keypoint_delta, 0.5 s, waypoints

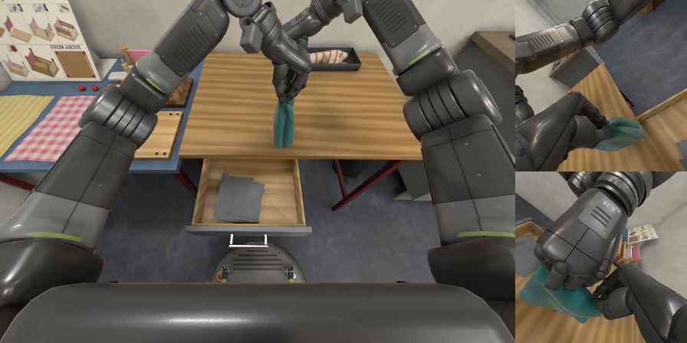R 76 286 472, -2 100 3, -100 -2 5, 0, tips 15 37 124, 23 50 126, 4 49 125, -13 47 122, -28 49 110. L 76 287 372, 1 100 2, -100 1 -3, 0, tips 14 -34 125, 22 -48 125, 4 -50 126, -13 -47 121, -28 -48 109. Base. Head 0 54. Camera 1288, 0 87 49, 100 0 0

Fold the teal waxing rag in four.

R521502509501499488501499488t501514495i498490497m501496498r500501500l500500500 L521493511504500488495501488t502480493i499507497m500504498r500500500l500499500 B500500500
